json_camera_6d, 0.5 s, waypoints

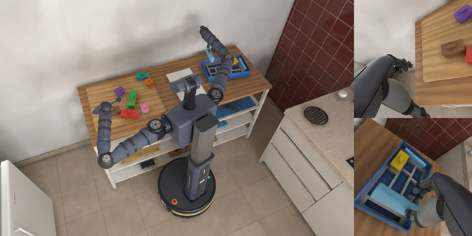R 282 -556 2100, -13 62 77, 97 -10 24, 14, tips 14 32 124, 23 61 125, 5 61 125, -10 43 56, -22 42 51. L -481 -11 1677, -1 61 79, 70 58 -43, 96, tips 15 12 123, 21 -106 124, 4 -106 125, -13 -107 122, -28 -104 102. Base. Camera 1572, 1 -61 -79
{"right": {"position": [0.282, -0.556, 2.100], "rotation": [-0.223, -0.775, 0.592, 0.967, -0.098, 0.237], "gripper": 0.014, "thumb": [0.014, 0.032, 0.124], "index": [0.023, 0.061, 0.125], "middle": [0.005, 0.061, 0.125], "ring": [-0.010, 0.043, 0.056], "little": [-0.022, 0.042, 0.051]}, "left": {"position": [-0.481, -0.011, 1.677], "rotation": [0.717, -0.548, 0.432, 0.697, 0.575, -0.427], "gripper": 0.096, "thumb": [0.015, 0.012, 0.123], "index": [0.021, -0.106, 0.124], "middle": [0.004, -0.106, 0.125], "ring": [-0.013, -0.107, 0.122], "little": [-0.028, -0.104, 0.102]}, "base": [0.000, 0.000, 0.000]}

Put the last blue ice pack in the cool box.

{"right": {"position": [0.281, -0.485, 2.190], "rotation": [-0.215, -0.777, 0.592, 0.969, -0.091, 0.232], "gripper": 0.000, "thumb": [0.017, 0.060, 0.113], "index": [0.021, 0.045, 0.119], "middle": [0.005, 0.047, 0.118], "ring": [-0.010, 0.043, 0.056], "little": [-0.021, 0.042, 0.051]}, "left": {"position": [-0.481, -0.011, 1.677], "rotation": [0.717, -0.548, 0.432, 0.697, 0.576, -0.427], "gripper": 0.096, "thumb": [0.015, 0.012, 0.123], "index": [0.021, -0.106, 0.124], "middle": [0.004, -0.106, 0.125], "ring": [-0.013, -0.107, 0.122], "little": [-0.028, -0.104, 0.102]}, "base": [0.000, 0.000, 0.000]}
